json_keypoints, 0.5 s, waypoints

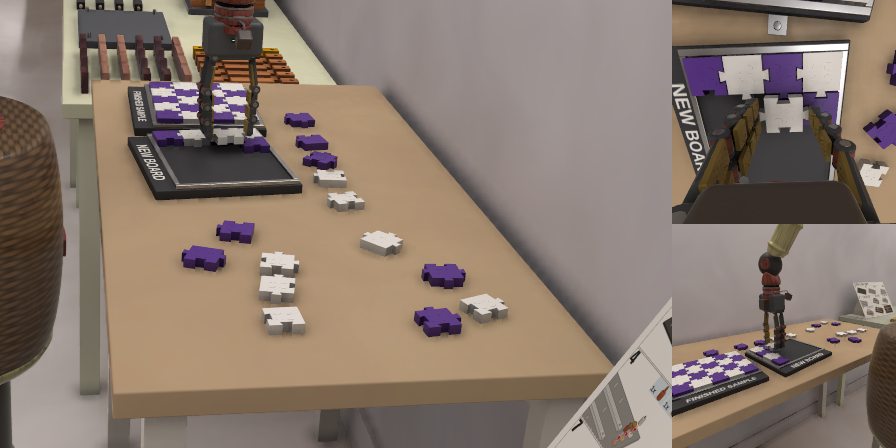R 497 227 62, 0 -1 -100, 100 3 0, 58. Base. Camera 59 -1533 659, 32 86 -39, 95 -31 9
{"arm": {"points": [497.1, 227.5, 182.1, 457.5, 225.8, 62.3, 535.7, 228.0, 61.9]}, "base": [0.0, 0.0, 0.000]}

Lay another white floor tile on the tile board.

{"arm": {"points": [497.2, 225.9, 175.8, 460.1, 225.4, 55.8, 533.7, 226.8, 55.7]}, "base": [0.1, -0.2, 0.000]}
